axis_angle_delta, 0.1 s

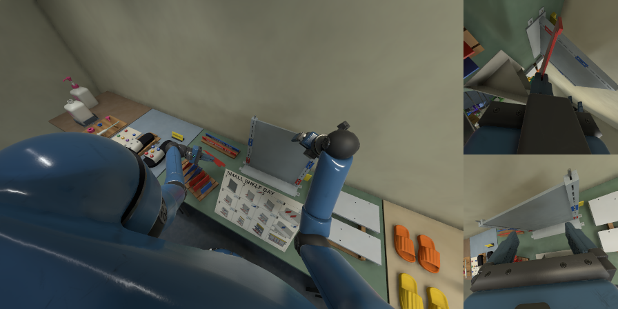R 597 -29 460, 60 24 -76, -5 -94 -33, 94. L 520 398 191, 42 -81 -41, 58 -10 81, 2. Base. Camera 97 36 926, 54 29 -79, 48 -88 0

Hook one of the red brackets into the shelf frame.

right position: 0.0 0.0 0.0
left position: 0.3 -2.2 -0.2; rotation: 0.23 -0.54 -0.81 9.3; gripper: 0.0
base: 0.0 0.0 0.0
